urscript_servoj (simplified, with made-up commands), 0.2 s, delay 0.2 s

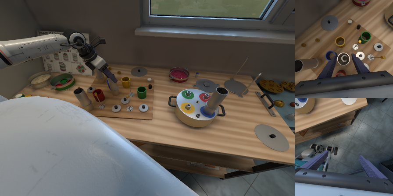R joints 18 108 8 132 -59 98 -138, 269 -349 305, 0 0 -100, 0 -100 0, 128. L joints 97 97 -101 103 -91 64 -2, 428 523 146, 37 -5 -93, -14 -99 0, 64. Torso joints 369. Base. Head 36 49. Camera 133 46 555, 53 39 -75, 59 -81 0
right: servoj([0.3149, 1.8877, 0.1476, 2.2951, -1.0272, 1.7033, -2.4065])
right: rq_move(0)
left: servoj([1.6909, 1.6879, -1.7619, 1.8008, -1.5873, 1.1245, -0.0330])
left: rq_move(127)
set_torso([0.369])
set_base([0.000, 0.000, 0.0000])
set_head([0.6296, 0.8495])

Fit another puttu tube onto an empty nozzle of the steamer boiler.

right: servoj([0.3136, 1.8885, 0.1483, 2.2950, -1.0270, 1.7027, -2.4067])
left: servoj([1.6911, 1.6879, -1.7609, 1.8007, -1.5869, 1.1257, -0.0331])
left: rq_move(185)
set_base([0.000, 0.000, -0.0003])
set_head([0.6286, 0.8493])
